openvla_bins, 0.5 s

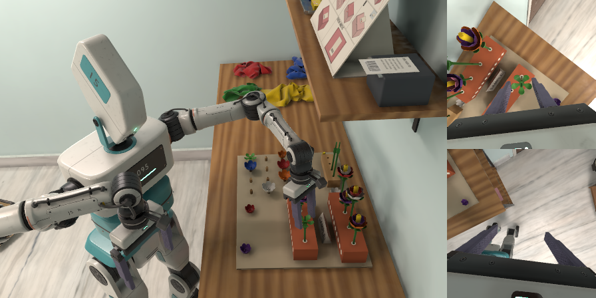R -186 291 996, 8 79 61, -59 53 -61, 128. L 268 230 1286, 17 84 52, -73 46 -50, 56. Base. Camera 1164, -8 -79 -61

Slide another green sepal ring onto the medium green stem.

128 128 128 128 128 128 255 129 131 131 128 128 128 144 128 128 128
